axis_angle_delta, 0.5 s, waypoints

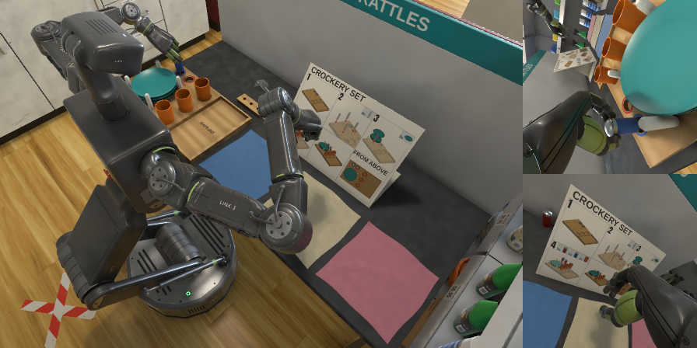R 413 -286 1020, 0 1 -100, 98 -18 0, 21, tips 15 29 124, 24 65 125, 7 65 125, -10 40 66, -21 39 59. L 400 433 906, 51 0 -86, -1 100 -1, 29, tips 15 -25 124, 23 -68 125, 6 -69 125, -10 -42 58, -22 -41 53. Base. Camera -82 -699 1753, 37 44 -82, 77 -64 0

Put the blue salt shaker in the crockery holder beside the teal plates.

right position: 0.0 0.0 0.0; gripper: 2.1; thumb: 0.0 0.0 0.0; index: 0.0 0.0 0.0; middle: 0.0 0.1 -0.1; ring: 0.0 0.0 -0.1; little: 0.0 0.0 0.0
left position: -0.1 0.1 -0.8; rotation: -0.13 0.99 -0.03 1.5; gripper: 1.4; thumb: 0.0 -0.5 -0.1; index: 0.0 0.2 -0.1; middle: 0.0 0.2 -0.1; ring: 0.0 0.0 0.0; little: 0.1 0.1 0.1
base: 0.0 0.0 0.0
